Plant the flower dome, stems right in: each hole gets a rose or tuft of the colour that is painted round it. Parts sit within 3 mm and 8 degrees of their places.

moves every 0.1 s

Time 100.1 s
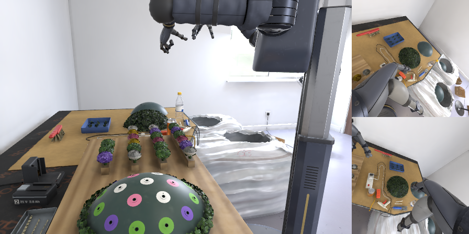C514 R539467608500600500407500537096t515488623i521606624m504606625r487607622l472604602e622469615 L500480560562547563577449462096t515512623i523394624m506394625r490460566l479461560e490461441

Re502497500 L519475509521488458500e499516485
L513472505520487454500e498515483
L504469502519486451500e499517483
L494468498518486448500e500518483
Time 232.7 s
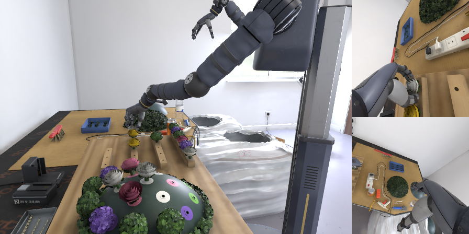C514 R539467608500600500407500537096t515488623i521606624m504606625r487607622l472604602e622468615 L446585526474593475569500428047t515486624i524424625m506423626r490460566l479461560e519522456

Lt500494500i500501500m500501500r500500499l500500499
Lt501488499i500502499m500502499r500500497l500500497
Lt501488499i499505499m500504499l501500497
Lr500500497
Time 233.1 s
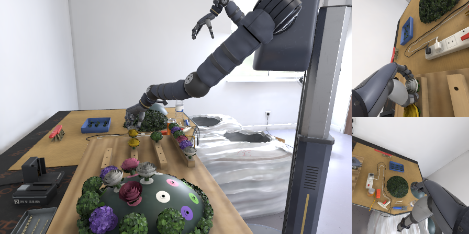C514 R539467608500600500407500537096t515488623i521606624m504606625r487607622l472604602e622468615 L446585526474593475569500428044t515483624i524424625m506423625r490460563l479461557e519522456

L500499500t501489498i499508499m500507498r500500497l501499498
L500493500l500500498e496499496
L500486500r500500497l500500498e494498493
L500477498t501489499l500500498e494499490
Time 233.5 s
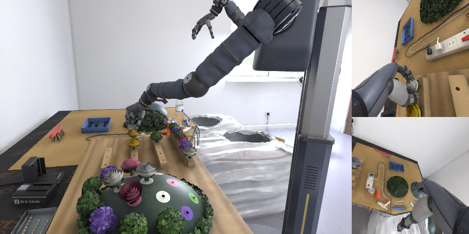C514 R539467608500600500407500537096t515488623i521606624m504606625r487607622l472604602e622468615 L446582526474593475569500428042t515482624i523426625m507425625r491460560l479460555e517522454

L502471494i500506499m500505499r499500497l500499498e495501485
L506467483501499501500e496506473
L510466471501498501500r500499498l500499498
L513470460501498501500
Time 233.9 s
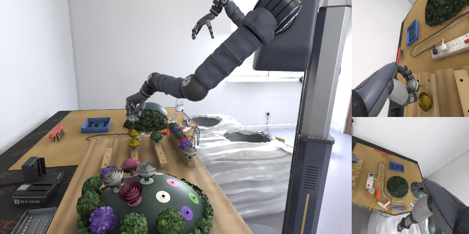C514 R539467608500600500407500537096t515488623i521606624m504606625r487607622l472604602e622468615 L448568519474593476570502429039t515481624i524426625m507426624r490459558l478459552e516524443

L515475455502497501500e510514456
L516479452503496501500t500489498i499507499m499506499r499499499l500499499e513514455
L516482452502496501500
L516485451502496501500
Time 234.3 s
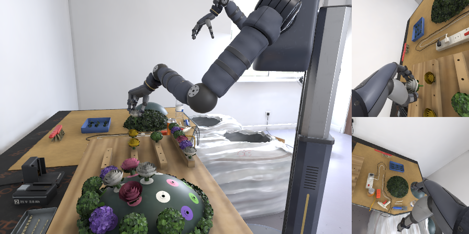C514 R539467608500600500407500537096t515488623i521606624m504606625r487607622l472604602e622469615 L455558499473594478574506432038t515480624i523427625m506427625r490458556l478458551e520529422

L516486450503496501500r500498499
L516488449503496501500
L516489449503496502500
L517490449502496502500
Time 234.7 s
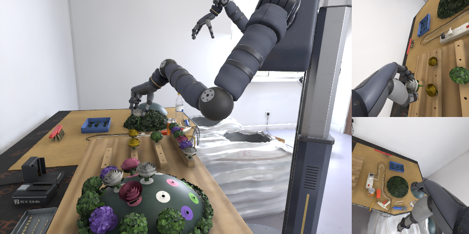C514 R539467608500600500407500537096t515488623i521606624m504606625r487607622l472604602e622469615 L462552477471594481577511437037t515480624i523428625m506427625r490457556l478458551e528529401

L517491450502496501500
L516492449503496501500
L516493449503496501500
L517494449503496501500
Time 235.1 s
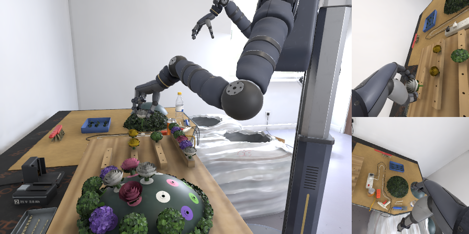C514 R539467608500600500407500537096t515488623i521606624m504606625r487607622l472604602e622469615 L469549455470594484580516442037t515480624i523428625m506427625r490457556l478458551e539522378

L517495449503496502500e529459449
L515495454502496502500
L513496459502497501500
L513498462502497501500e531465473
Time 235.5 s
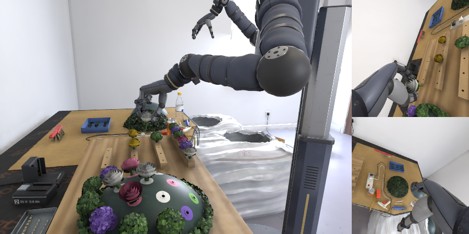C514 R539467608500600500407500537096t515488623i521606624m504606625r487607622l472604602e622469615 L476546435468594487583520448037t515480624i523428625m506427625r490457556l478458551e552503358

L513499463502497501500e544485484
L513499460502497501500e553496492
L515499455502497501500e557492494
L516499450502496502500e561492500
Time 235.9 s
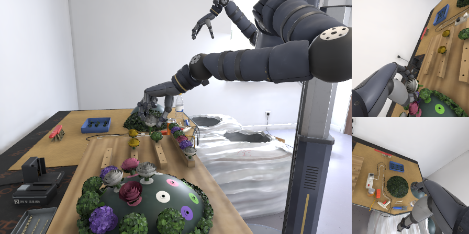C514 R539467608500600500407500537096t515488623i521606624m504606625r487607622l472604602e622469615 L482546418467594489584524452037t515480624i523428625m506427625r490457556l478458551e573497353

L516501448502496502500e562496507
L516502448502496502500e557496511
L516503448502496502500e548492511
L516504448502496502500e540492512
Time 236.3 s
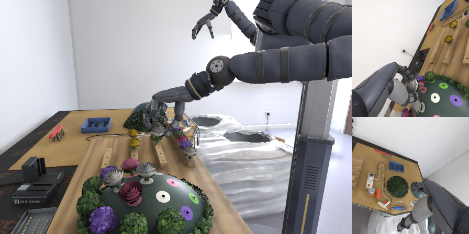C514 R539467608500600500407500537096t515488623i521606624m504606625r487607622l472604602e622468615 L489546395465593491586528458037t515480624i523428625m506427625r490457556l478458551e598494356

L515507448502496501500e534500515
L514510449503496501500e528506516
L513514452502497501500e519507513
L511518456501498501500e512515514
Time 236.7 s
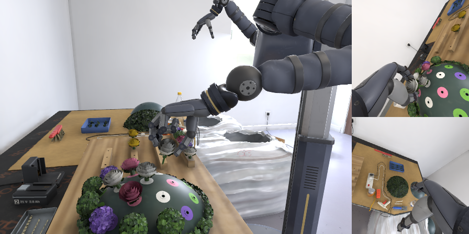C514 R539467608500600500407500537096t515488623i521606624m504606625r487607622l472604602e622468615 L495550372464593492588531464037t515480624i523428625m506427625r490457556l478458551e610494362

L507522468e506529519
L502525482e500537522
L499521493500500500500e497530518
L498515500e497519512
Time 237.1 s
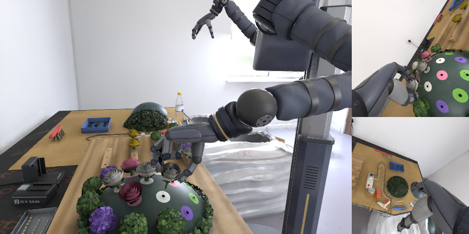C514 R539467608500600500407500537096t515488623i521606624m504606625r487607622l472604602e622468615 L497560363463593493588532465037t515480624i523428625m506427625r490457556l478458551e611508370

L499508502e498510506
Le500503502
hold
hold
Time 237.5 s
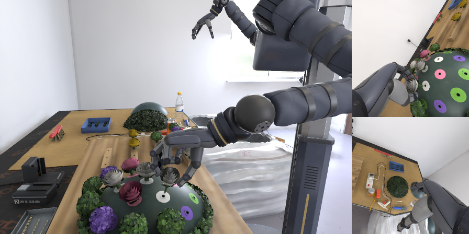C514 R539467608500600500407500537096t515488623i521606624m504606625r487607622l472604602e622468615 L497562363463593493588532465037t515480624i523428625m506428625r490457556l478458551e611510372

L499502501
L498505502t500489498m500504500e498510507
L498507502e497514510
L498507502e497512509
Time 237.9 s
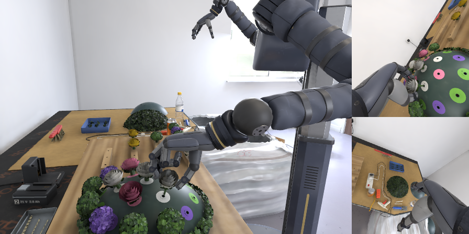C514 R539467608500600500407500537096t515488623i521606624m504606625r487607622l472604602e622468615 L496564364463593493588532465037t514479624i523428625m506427625r490457556l478458551e610514374

L498509503
L497510503
L497509502
L498509502
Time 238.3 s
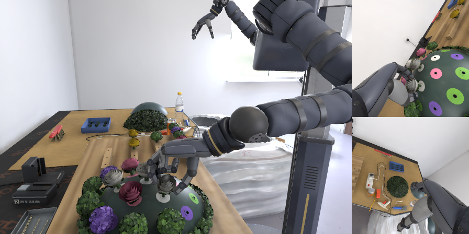C514 R539467608500600500407500537096t515488623i521606624m504606625r487607622l472604602e622468615 L495569365463593493588532465037t514479624i523428625m506427625r490457556l478458551e608517376

L499507502
L499504502
L499502501
L500501500
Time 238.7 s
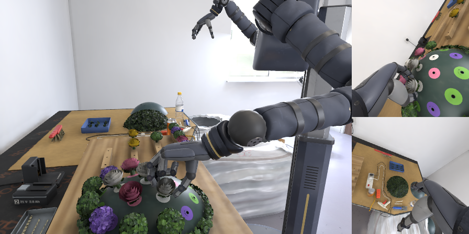C514 R539467608500600500407500537096t515488623i521606624m504606625r487607622l472604602e622468615 L494570366463593493588532465037t514479624i523428625m506427625r490457556l478458551e608518377

hold
hold
L500500500t501495499i500502500m500502499
L500499500t500501500i500501500m500501500
L500499499t500502500i500499500m500498500
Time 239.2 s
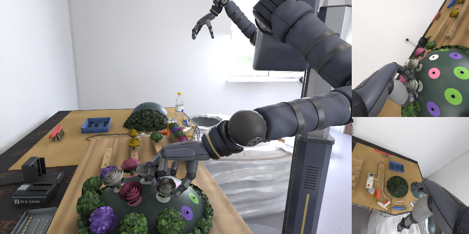C514 R539467608500600500407500537096t515488623i521606624m504606625r487607622l472604602e622468615 L495570366463593493588532465038t514480624i523427625m506427625r490457556l478458551e608518377

L500497499t500502500i500497500m500497500
L502492498t500503500i500496500m500496500
L503487497t500507500i500492500m500492500r500501502l500501501
L503480498t501512500i500488500m500487500r500504504l501503503
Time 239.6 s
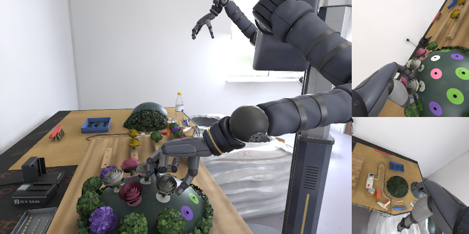C514 R539467608500600500407500537096t515488623i521606624m504606625r487607622l472604602e622468615 L495567365463593493588532465047t514485624i523422625m506422625r490457556l478458551e609516376

L502475502i500490500m500490500r500501505l500501504
L495478515499499499500i500494500r500501503l500501503e501504504
L489484531498498498500r500499504l501501505e494518513
L485491544497497497500i500499500r500500504e489525518
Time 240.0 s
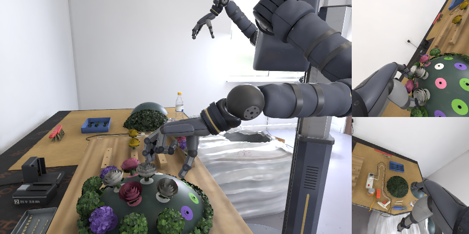C514 R539467608500600500407500537096t515488623i521606624m504606625r487607622l472604602e622468615 L494558371465593491589530466067t515494624i524412625m506412625r490459561l478461556e609517378

L486497551497496496500l501500504
L489502553496496495500r500500502e484530527
L492505553496496495500l500500501e483531533
L496506553496495496500r500501501e485529538
